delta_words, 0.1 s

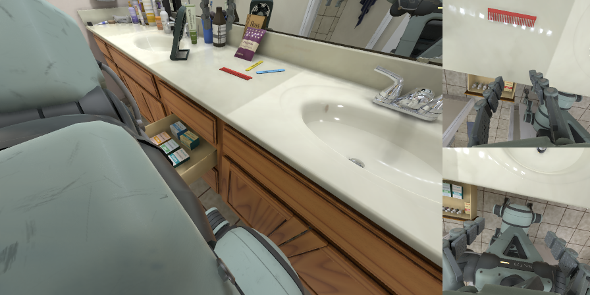R 165 -1 129, 0 100 0, 67 0 -75, 116. L -10 80 549, 0 100 0, 92 0 -38, 56. Head 48 49. Camera 1091, 0 75 66, 100 0 0

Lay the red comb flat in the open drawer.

R right 0 tipaway 0 L right 9 down 13 away 18 ccw 9 close 1
